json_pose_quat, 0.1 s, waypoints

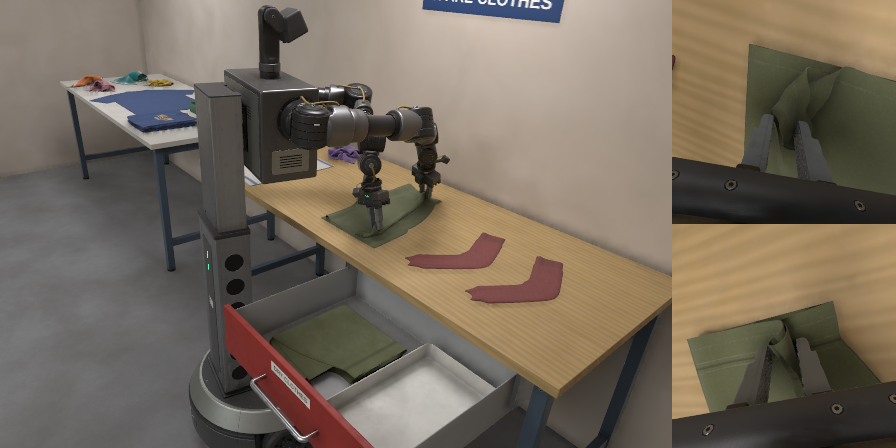R 689 -3 213, 29 26 -92, 20 -96 -21, 27. L 352 -188 217, 6 -26 -96, -21 94 -26, 24. Base. Camera -493 -1484 968, 42 79 -44, 89 -45 4
{"right": {"position": [0.689, -0.003, 0.213], "rotation": [0.119, -0.976, -0.084, -0.160], "gripper": 0.027}, "left": {"position": [0.352, -0.188, 0.217], "rotation": [0.015, -0.107, 0.985, -0.132], "gripper": 0.024}, "base": [0.000, 0.000, 0.000]}

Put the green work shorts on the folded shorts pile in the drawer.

{"right": {"position": [0.691, -0.013, 0.213], "gripper": 0.030}, "left": {"position": [0.353, -0.194, 0.217], "rotation": [0.018, -0.106, 0.984, -0.141]}}
